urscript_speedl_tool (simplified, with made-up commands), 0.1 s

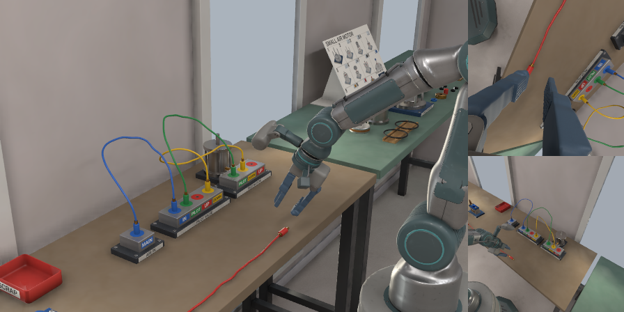R 117 712 1396, -37 89 26, -85 -44 29, 32. Camera 1664, 0 39 92, 100 0 0

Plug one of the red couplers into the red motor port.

speedl(in_tool([-0.008, -0.056, 0.142, 0.34, 0.12, 0.46]), a=5)
rq_move(165)
